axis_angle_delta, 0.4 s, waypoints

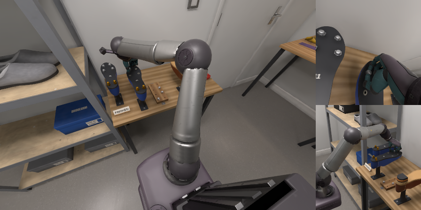R 659 30 167, -1 1 -100, 88 -47 -2, 4, tips 18 33 106, 18 61 108, 6 44 66, -10 40 59, -21 39 53. Base. Camera 10 123 626, 56 -25 -79, -40 -91 0

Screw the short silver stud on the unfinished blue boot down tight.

position: -0.2 0.1 0.0; rotation: -0.04 -0.03 -1.00 24.4; gripper: 0.6; thumb: 0.0 -0.3 0.0; index: 0.0 0.2 0.0; middle: 0.0 0.0 0.1; ring: 0.0 0.1 0.0; little: 0.1 0.0 -0.1
base: 0.0 0.0 0.0
